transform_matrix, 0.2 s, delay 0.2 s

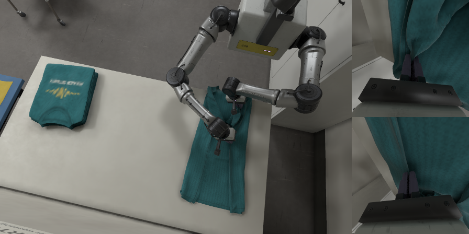R 585 -30 33, -1 56 -83, 3 -83 -56, 2. L 375 -9 35, 6 53 -85, -9 -84 -53, 4. Base. Camera 929 -274 1138, -33 -5 -94, -24 97 3
right matrix: 0.999 0.032 -0.014 0.585 0.034 -0.829 0.558 -0.030 0.006 -0.558 -0.830 0.033; gripper: 0.002
left matrix: 0.995 -0.086 0.056 0.375 -0.102 -0.841 0.531 -0.009 0.002 -0.534 -0.845 0.035; gripper: 0.004
base: 0.000 0.000 0.000

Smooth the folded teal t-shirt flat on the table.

right matrix: 0.999 0.029 -0.018 0.585 0.034 -0.846 0.532 -0.027 0.000 -0.532 -0.847 0.033; gripper: 0.026
left matrix: 0.995 -0.089 0.048 0.375 -0.101 -0.861 0.498 0.002 -0.003 -0.500 -0.866 0.035; gripper: 0.030
